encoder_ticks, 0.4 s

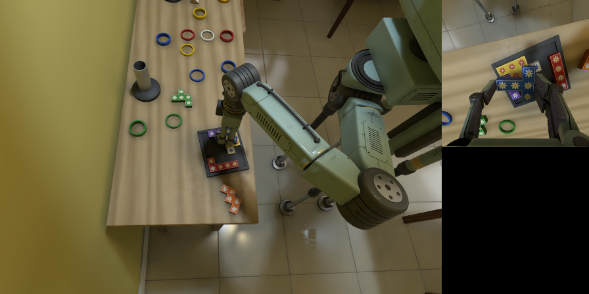R joints -73 108 81 131 -109 -85 -44, 574 25 73, 0 0 -100, 26 96 0, 70. Torso joints 604. Base. Camera 699 395 809, -12 -39 -91, -99 9 9
1216,3273,2964,3542,804,1080,1552,70,604,0,0,2048

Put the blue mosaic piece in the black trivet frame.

1164,3275,2963,3548,803,1084,1201,60,605,0,0,2048
